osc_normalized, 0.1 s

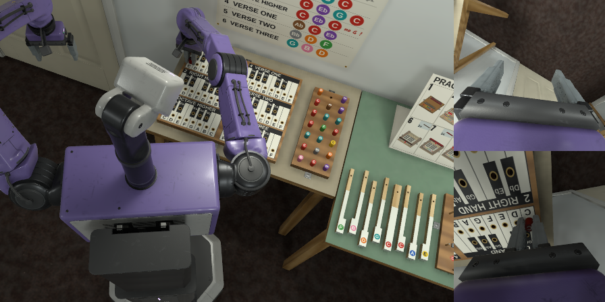R 654 -135 40, 0 0 -100, 41 91 0, 15. L 521 271 254, 0 0 -100, 0 100 0, 94. Base. Camera -269 -92 1290, 40 -11 -91, -8 -99 8

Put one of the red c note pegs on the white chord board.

[0.000, 0.000, -0.005, 0.000, 0.000, 0.000, 0.37, 0.000, 0.000, 0.000, 0.000, 0.000, 0.000, -1.00, 0.000, 0.000, 0.000]
